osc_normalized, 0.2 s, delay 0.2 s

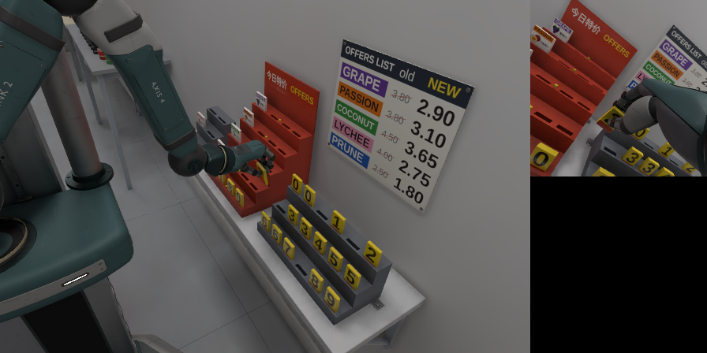R -10 549 178, -12 48 -87, 3 88 48, 5, tips 15 37 124, 24 57 125, 6 57 124. Base. Camera 600 175 688, -68 43 -60, 52 85 2

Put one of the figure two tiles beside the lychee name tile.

[-0.001, 0.003, -0.002, -0.001, 0.011, -0.003, 1.00, 0.000, 0.006, 0.000, -0.003, -0.007, -0.001, 0.000, 0.000, 0.000, 0.000, 0.000, 0.000]
